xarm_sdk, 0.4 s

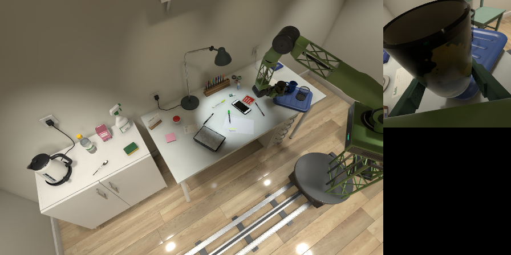R 626 -293 103, -62 -65 -44, -72 69 -1, 78. Base. Camera 683 1092 1415, 30 -48 -83, -90 -43 -7
arm.set_servo_cartesian([626.3, -293.3, 103.3, -179.3, -63.8, -134.5])
arm.set_gripper_position(638)
base.move(0.0, 0.0, 0.0)

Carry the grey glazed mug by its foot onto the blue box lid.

arm.set_servo_cartesian([568.0, -320.6, 66.9, -179.4, -64.1, -132.5])
arm.set_gripper_position(558)
base.move(0.1, 0.2, 0.0)
